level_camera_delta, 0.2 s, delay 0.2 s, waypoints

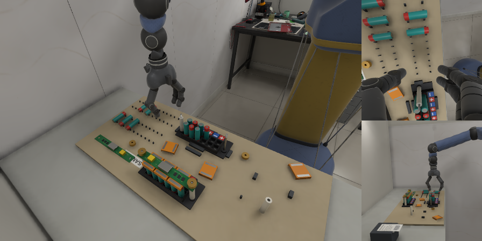R -77 438 562, 4 100 2, 74 -4 67, 74, tips 0 -49 177, 15 48 178, -15 48 178. Base. Camera 529, -3 67 74, 100 5 0

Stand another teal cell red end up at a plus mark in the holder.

R434523554499497502501t500500500i500500500m500500500 B500500500
